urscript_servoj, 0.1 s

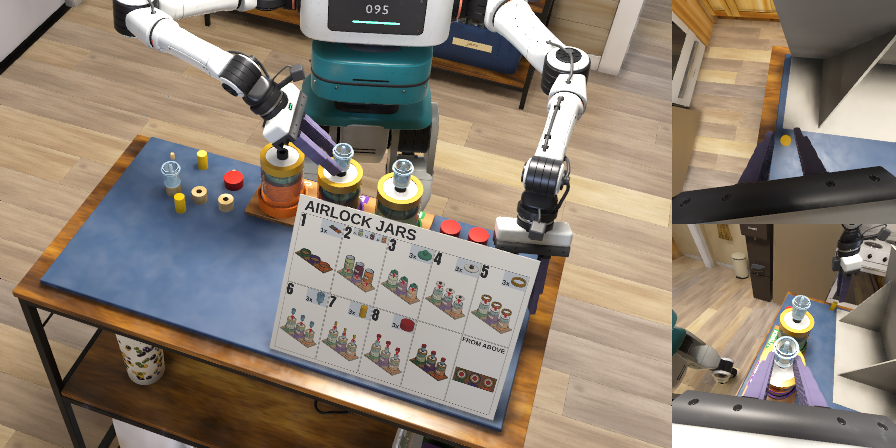R joints 102 54 -97 109 -55 53 141, 453 -69 186, 7 71 -71, 99 -11 -1, 34. L joints 93 27 -96 47 89 -70 18, 712 283 91, 34 -1 -94, -4 -100 0, 37. Torso joints 376. Base. Camera 1689 -68 1318, -69 0 -73, -4 100 4
servoj([1.7851, 0.9504, -1.6985, 1.8983, -0.9662, 0.9190, 2.4600]) # right
rq_move(188) # right
servoj([1.6269, 0.4763, -1.6718, 0.8128, 1.5540, -1.2171, 0.3090]) # left
rq_move(182) # left
set_torso([0.376])
set_base([0.000, 0.000, 0.0000])

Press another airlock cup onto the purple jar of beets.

servoj([1.7882, 0.9534, -1.6980, 1.8994, -0.9648, 0.9243, 2.4606]) # right
rq_move(213) # right
servoj([1.6271, 0.4774, -1.6721, 0.8155, 1.5533, -1.2165, 0.3108]) # left
set_base([0.000, 0.000, -0.0004])
